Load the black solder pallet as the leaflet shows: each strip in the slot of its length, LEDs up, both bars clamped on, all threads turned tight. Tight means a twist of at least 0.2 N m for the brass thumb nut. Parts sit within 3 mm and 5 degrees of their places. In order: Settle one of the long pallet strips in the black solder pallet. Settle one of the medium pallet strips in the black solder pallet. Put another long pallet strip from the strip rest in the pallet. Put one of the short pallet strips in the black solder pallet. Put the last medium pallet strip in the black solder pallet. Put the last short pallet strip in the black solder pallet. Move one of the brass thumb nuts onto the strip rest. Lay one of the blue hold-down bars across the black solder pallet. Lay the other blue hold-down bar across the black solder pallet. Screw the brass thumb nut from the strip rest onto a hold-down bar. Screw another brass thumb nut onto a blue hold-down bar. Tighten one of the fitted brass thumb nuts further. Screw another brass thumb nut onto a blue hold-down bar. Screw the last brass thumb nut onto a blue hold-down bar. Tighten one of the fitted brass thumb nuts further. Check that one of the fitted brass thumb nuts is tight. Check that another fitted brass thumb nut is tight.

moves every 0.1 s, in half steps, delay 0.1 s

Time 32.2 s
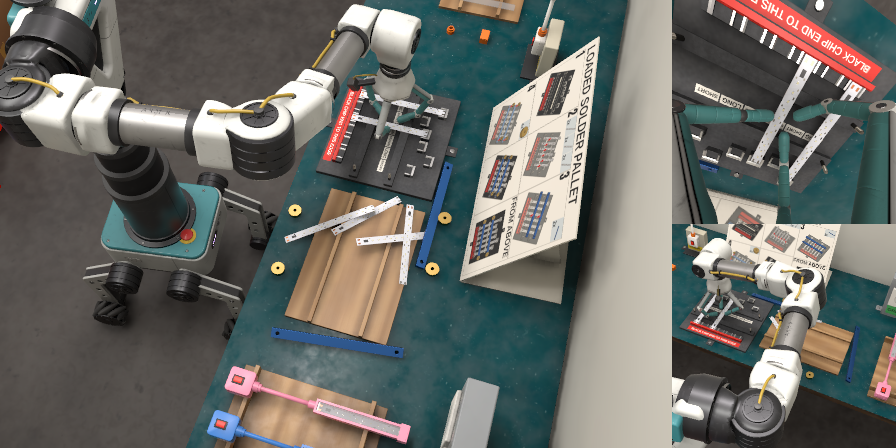C563 R516813470498600500536500593029t500479668i518510668m482511667e461717400

hold
R497478499499498498500t500499500i501501500m499501500
R492460490501496497500
R470454459500486496500t500499500i501501500
R445462421502474495500e467468397
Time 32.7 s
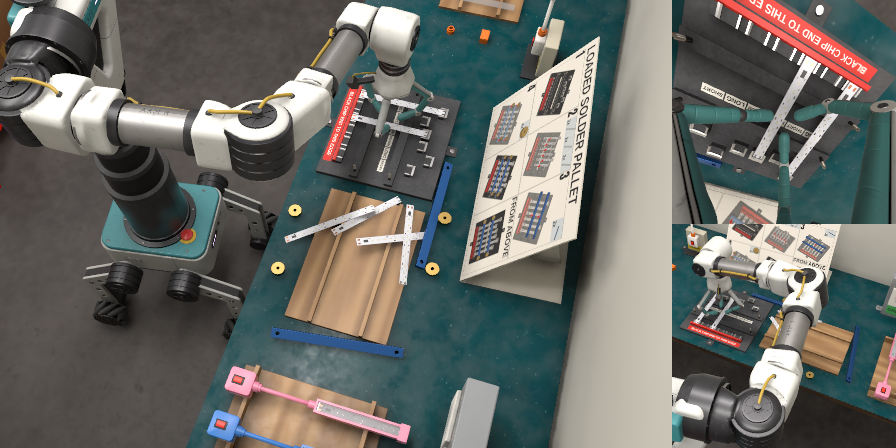C563 R516810469499600501535500594031t500478667i519511668m481511667e461716399

R421478385501464493500e448472361
R408488365501458491500e426474340
R401494357501454491500e413486339
R398496354501454491500e396490340
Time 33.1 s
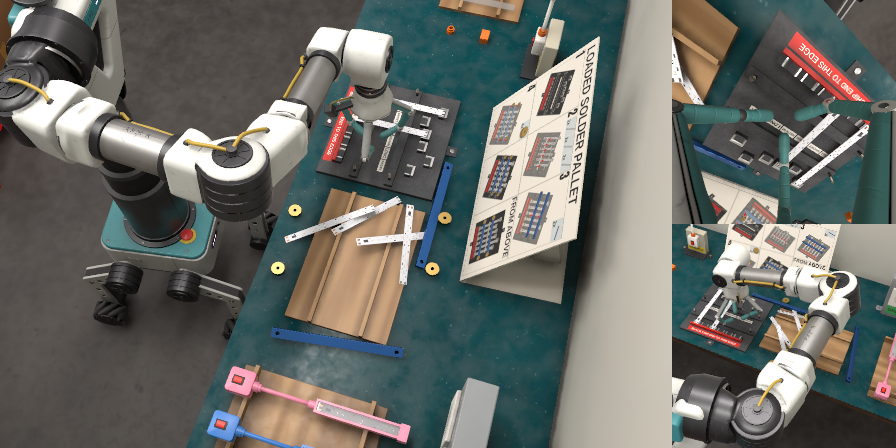C563 R507807454503600501519498598032t500478667i519511668m481512667e454711379

R396498355499452492500e384496347
R396498357498454490500e370500355
R401498364498456490500e362506367
R408498374496460491500e363510386
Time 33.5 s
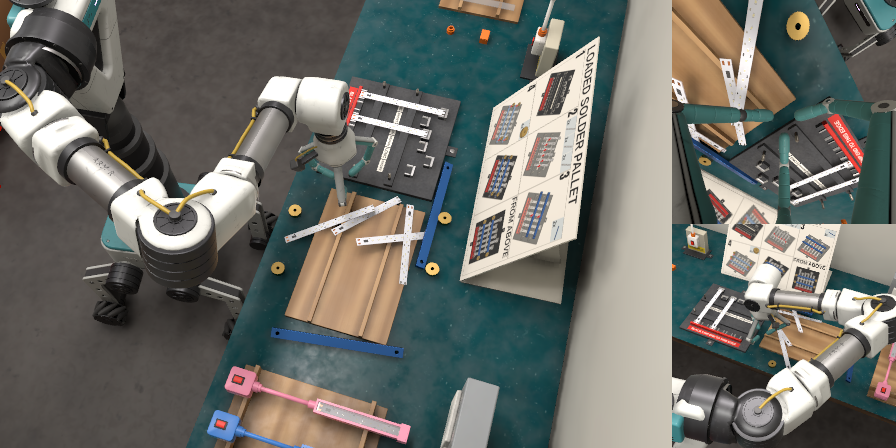C563 R489806427509600503490498599032t500478667i519511668m481512667e436710354

R428498400497466493500e384510414
R446498427498474494500e411508442
R468498459
hold
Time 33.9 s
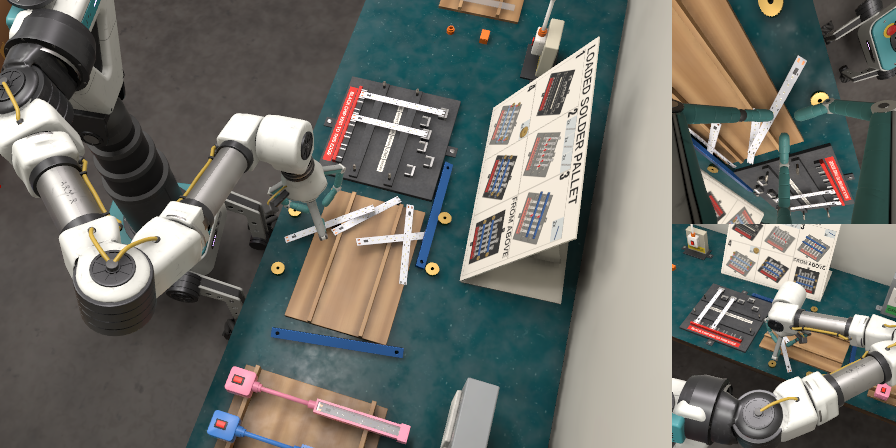C563 R478806411513599504472500596032t500478667i519511668m481512667e417711338

hold
hold
hold
R500512500496500502500
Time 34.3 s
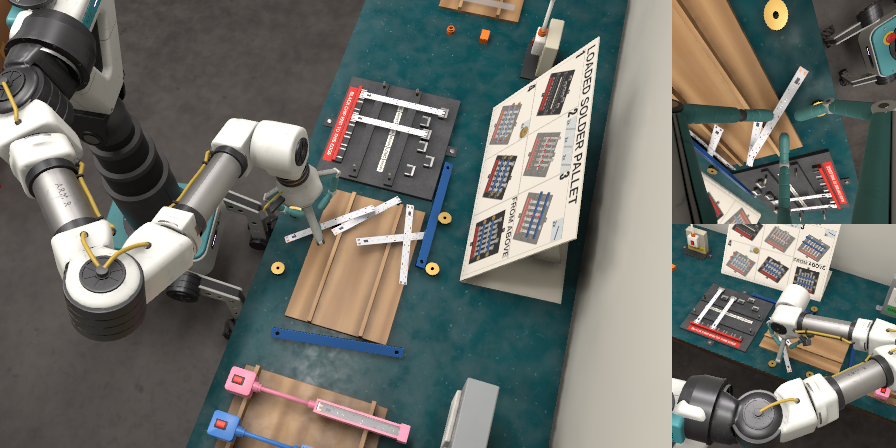C563 R477806410513599504470500595032t500478667i519511668m481512667e414711337

R503526501494500500500
R504538500491500499500
R504540500
R503536501496502500500
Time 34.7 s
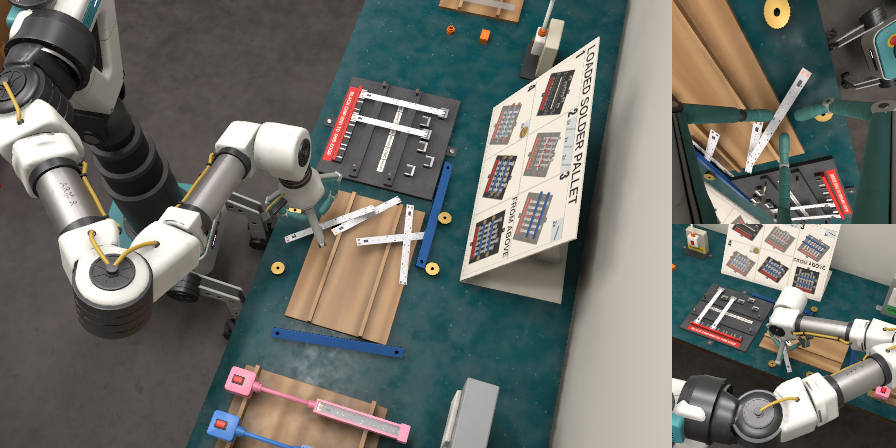C563 R478811409513599501470503595032t500478667i519511668m481512667e416712338

R503528501
R501518502
hold
hold
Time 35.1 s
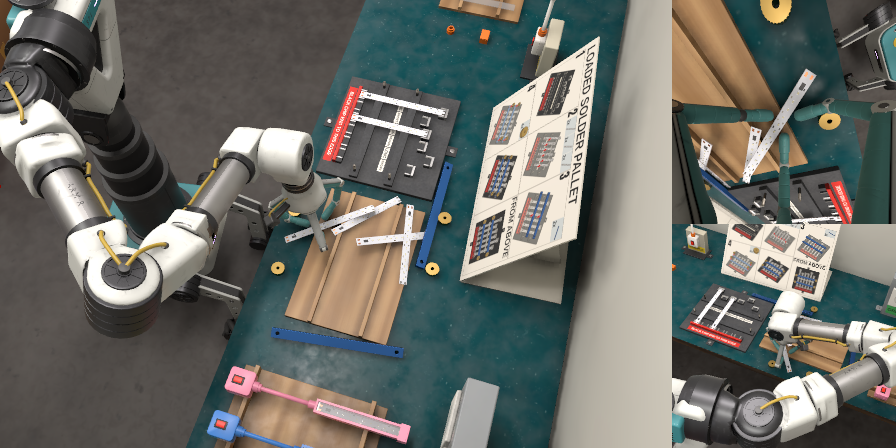C563 R478815409513599500471504596032t500478667i519511668m481512667e418715339

hold
hold
Rt500505500i496497500m504497500
R499498503
Rt500505500i496498500m504497500
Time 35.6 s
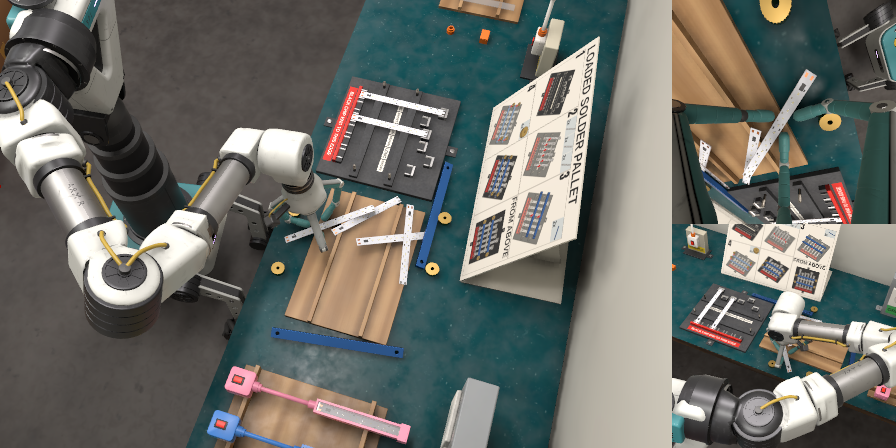C563 R478815409513599500471504596026t500481667i517510668m483510667e418715339

Rt500505500i495498500m504498500
Rt500505500i495498500m504498500
Rt500499500i496497500m504497500
Ri496497500m504497500
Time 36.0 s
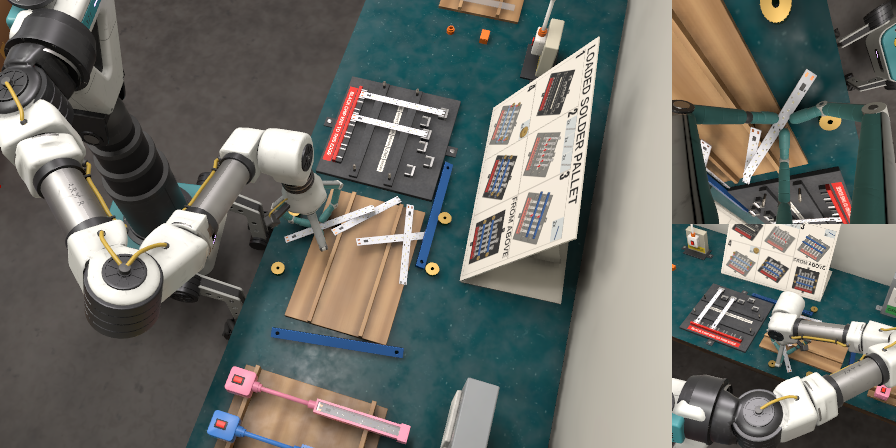C563 R478815409513599500471504596017t500485668i512508668m487508668e418715339

Rt500499500i495497500m504497500
Ri495497500m505497500
Ri495496500
Ri495496499m505496499
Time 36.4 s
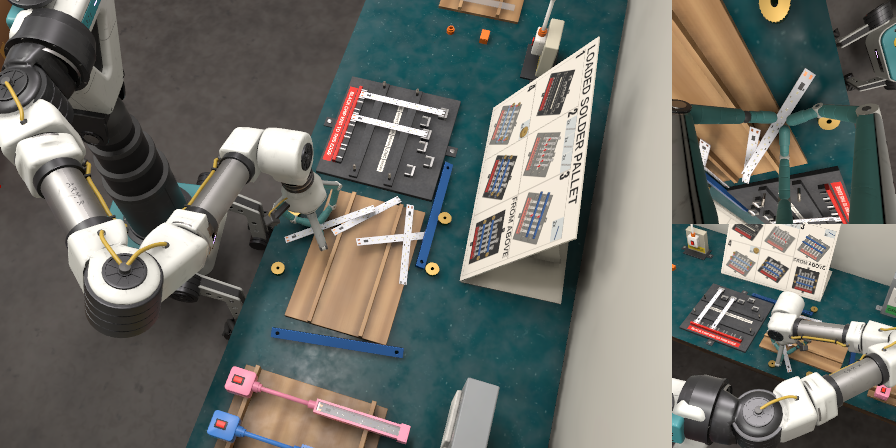C563 R478815409513599500471504596012t500483668i507506668m492506668e418715339

Ri495496499m505496499
Rm505496499
Rt500503498i498497497m502497497
Rt500505497i496496496m504497496
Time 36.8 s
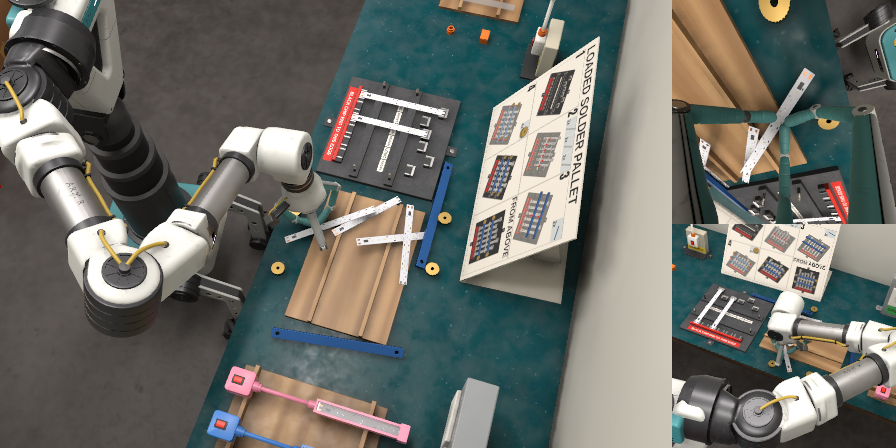C563 R478815409513599500471504596008t500483668i505505669m494504669e418715339

hold
Rt500504499
Rm504497498
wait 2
R498484501
R502466504
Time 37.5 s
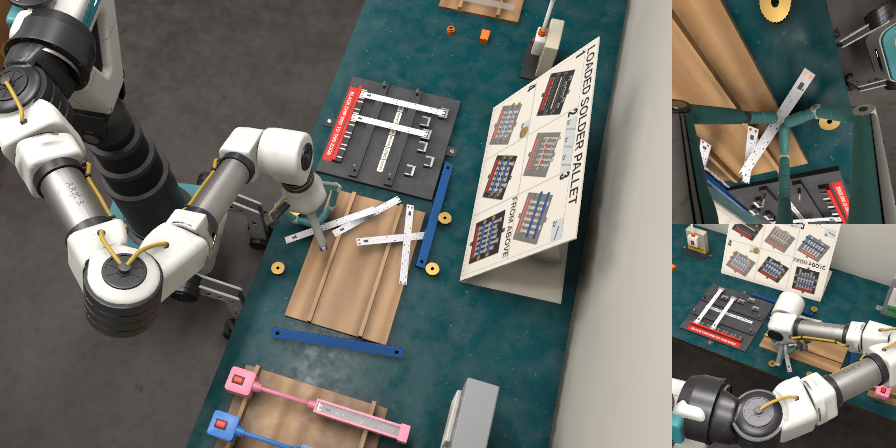C563 R478815409513599500471504596007t500484667i505504668m494504667e418715339

R509442516500504500500
R521428535501512502500
R543438571502524506500e567462552
R564458601504536509500e602470583
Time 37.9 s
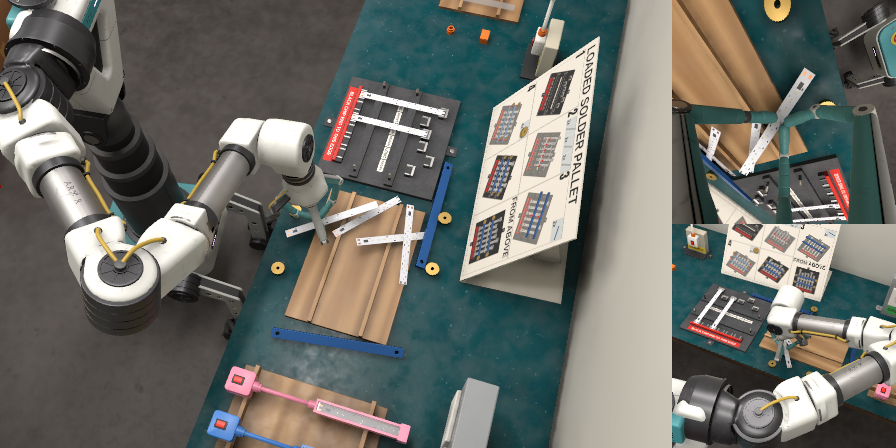C563 R480808411513599500473504596007t500484668i505504667m494504667e419712339

R579478627505544513500e620478606
R589490640504548514500e623490622
R591496644504552514500e616502631
R588498643503552512500e606510638
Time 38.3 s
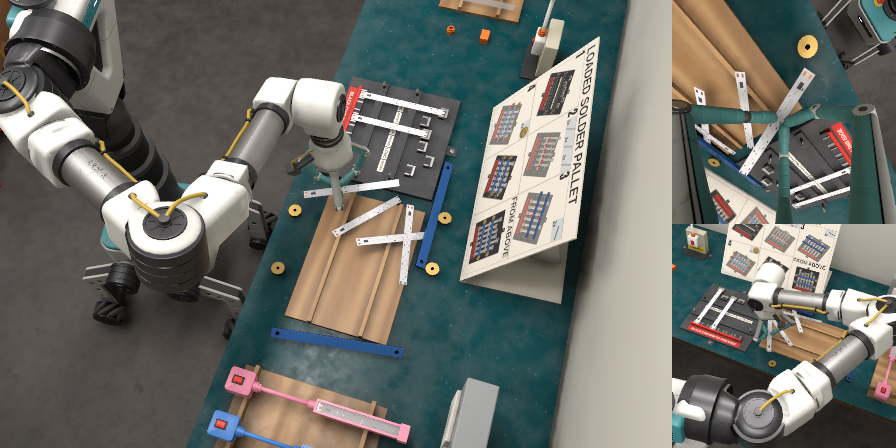C563 R491804428506600500494501600007t500484668i505504667m494504667e437708355

R583506635502548510500e588518632
R571516618502542510500e570522620
R551528585502530506500
R530534550502518504500
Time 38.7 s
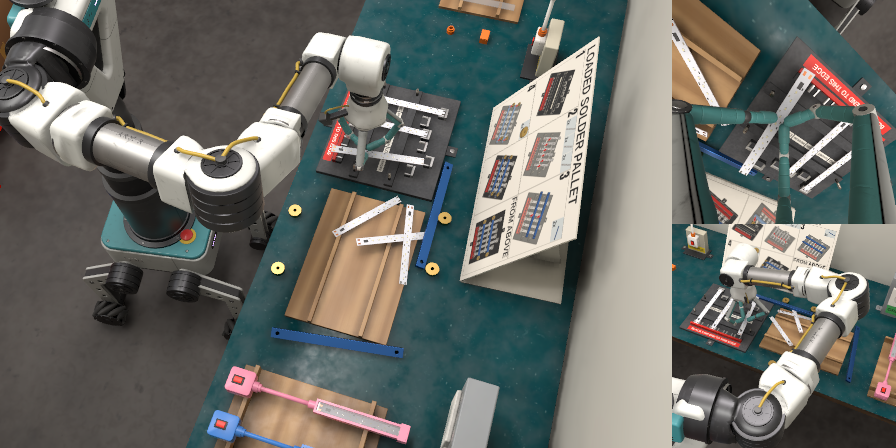C563 R504805449499600500521500598007t500484668i505504667m494504667e452709377

R512528523
R504516509
hold
R499500503499500498500
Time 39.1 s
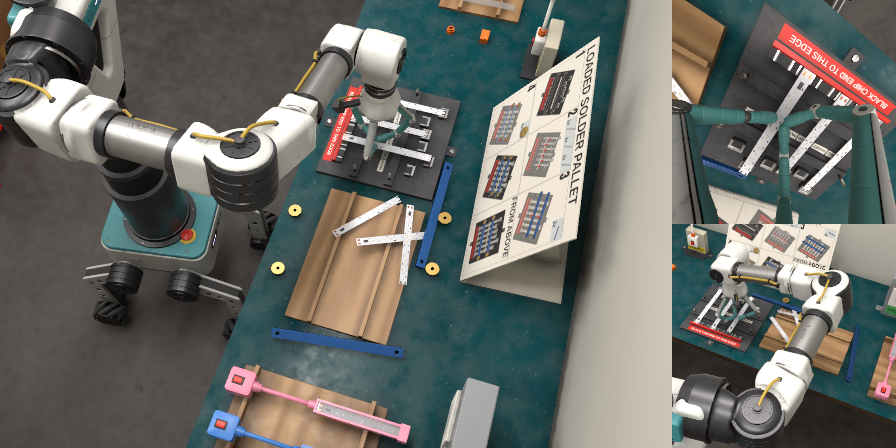C563 R508809455497600501529500596007t500484668i505504667m494504667e456713384

R499498503
hold
R499500503
R497508503499500498500
